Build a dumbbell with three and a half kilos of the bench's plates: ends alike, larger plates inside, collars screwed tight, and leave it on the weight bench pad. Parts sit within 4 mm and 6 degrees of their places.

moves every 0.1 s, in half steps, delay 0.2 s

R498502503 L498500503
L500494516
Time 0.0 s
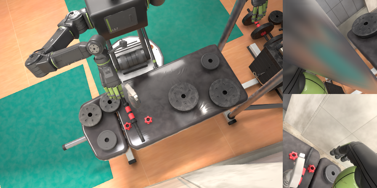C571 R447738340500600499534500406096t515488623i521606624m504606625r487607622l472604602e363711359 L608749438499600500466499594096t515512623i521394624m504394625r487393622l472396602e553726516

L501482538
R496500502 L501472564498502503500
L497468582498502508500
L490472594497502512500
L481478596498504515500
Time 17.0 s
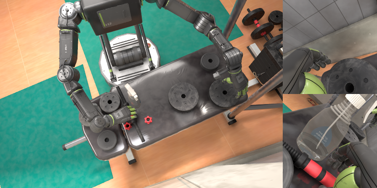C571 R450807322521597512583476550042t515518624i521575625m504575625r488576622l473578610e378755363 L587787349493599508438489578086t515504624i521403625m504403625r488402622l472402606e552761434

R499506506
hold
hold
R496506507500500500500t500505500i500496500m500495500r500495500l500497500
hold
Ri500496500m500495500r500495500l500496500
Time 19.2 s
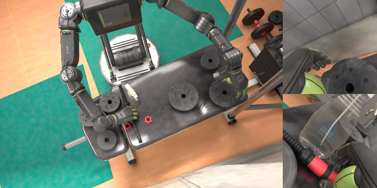C571 R451812323520597512583476550021t517529624i522567625m504564625r488562621l472563610e379758363 L587787349493599508438489578086t515504624i521403625m504403625r488402622l472402606e552761434

R497498505
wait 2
R496474504e518476496
R490448502e508466493
R479434494t501540480r500495499
R471438490501502498500
R471450490506508496500
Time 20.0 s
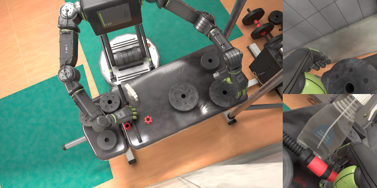C571 R451806323521597512583476550021t517529624i522566625m504564625r488562621l472563610e377754362 L587787349493599508438489578086t515504624i521403625m504403625r488402622l472402606e552761434

R475464492514516494500
R474472494520522492500
R474474494521526490500
R471470494523528489500
R468466493525528490500r501493498
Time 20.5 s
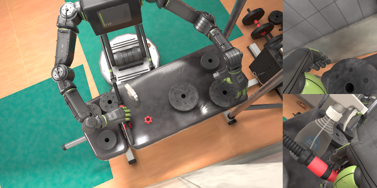C571 R445794319526595518587469538021t517529624i522566625m504564625r487563622l472563610e371751362 L587787349493599508438489578086t515504624i521403625m504403625r488402622l472402606e552761434

R469462491524528492500
R473458491524526492500 L496500503
R479452489526526493500
R486452488527524496500
R497450487528524494500
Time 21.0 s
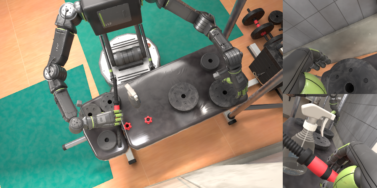C571 R438784317540586530590456507021t517529624i522566625m504564625r488563622l472563610e360752364 L587787349493599508438489578086t515504624i521403625m504403625r488402622l472402606e552761434

R508452488530522495500e527500496
R522454491531520496500
R535458493532520494500
R547462492530518493500
R556470495530516493500e564504488
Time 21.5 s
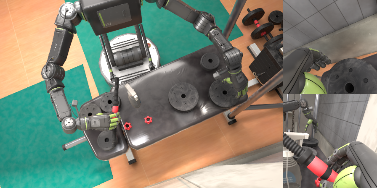C571 R439770313551574543586455475021t517529624i522566625m504564625r488563622l472563610e359751364 L586787349493599508438489578086t515504624i521403625m504403625r488402622l472402606e552761434

R566476498533516492500e570508491
R570484500534514490500e572506494
R570488500532514489500e577510494
R569496501532514489500
R566502502533512488500
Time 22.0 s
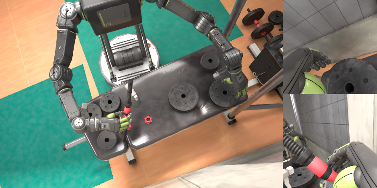C571 R457761311563555555577461449021t517529624i522566625m504564625r488563622l472563610e370753363 L587787349493599508438489578086t515504624i521403625m504403625r488402622l472402606e552761434

R563504505531512487500
R557510507531514487500
R551510506532514485500
R542514506532514485500
R535518506531514484500
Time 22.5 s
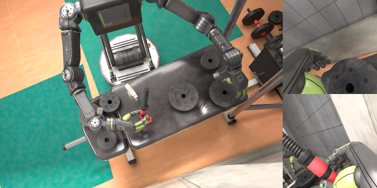C571 R476761310575529560566472430021t516529624i522566625m504564625r488563622l472563610e382759363 L587787349493599508438489578086t515504624i521403625m504403625r488402622l472402606e552761434

R525520508531514484500
R519520507531514484500
R510520507525514486500t501540480m500487494
R504518506522512489500
R499510506513506493500
